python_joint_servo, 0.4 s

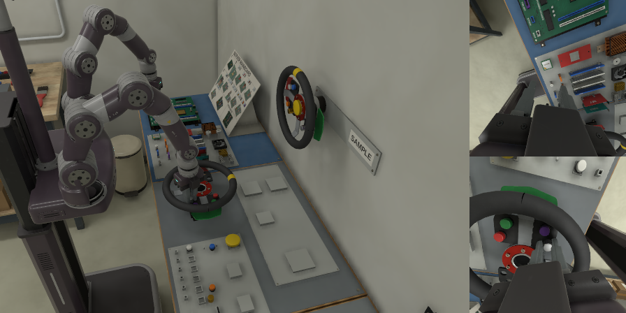R joints -7 17 37 102 1 23 74, 396 -149 965, 0 0 -100, -93 -38 0, 17. L joints 37 13 18 112 0 37 23, 334 392 1063, 1 0 -100, 87 -50 1, 46. Torso joints 785. Base. Camera 247 -1178 1951, 23 76 -61, 96 -28 2
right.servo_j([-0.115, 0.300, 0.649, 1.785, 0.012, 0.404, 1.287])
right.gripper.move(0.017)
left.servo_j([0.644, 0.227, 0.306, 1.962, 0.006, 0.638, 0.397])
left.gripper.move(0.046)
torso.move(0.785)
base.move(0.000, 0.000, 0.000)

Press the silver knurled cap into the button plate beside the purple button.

right.servo_j([-0.115, 0.303, 0.648, 1.782, 0.006, 0.405, 1.292])
right.gripper.move(0.032)
left.servo_j([0.643, 0.229, 0.306, 1.960, 0.005, 0.637, 0.398])
